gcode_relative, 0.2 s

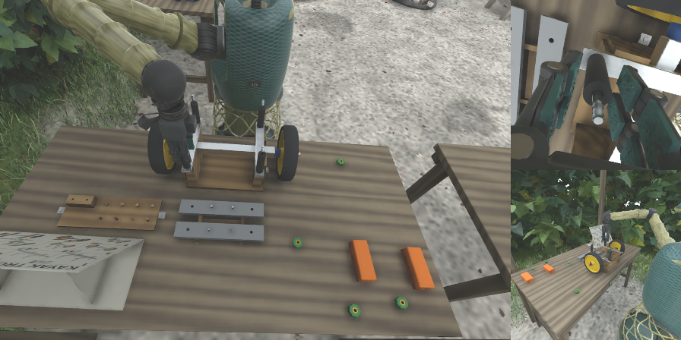R 684 -258 216, -1 0 -100, -99 11 1, 38. Base. Camera 1142 -130 768, -57 11 -82, 9 99 8

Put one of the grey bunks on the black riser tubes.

G91 G1 X0.0 Y0.0 Z0.0 A0.0 B0.0 C0.0 S37.7
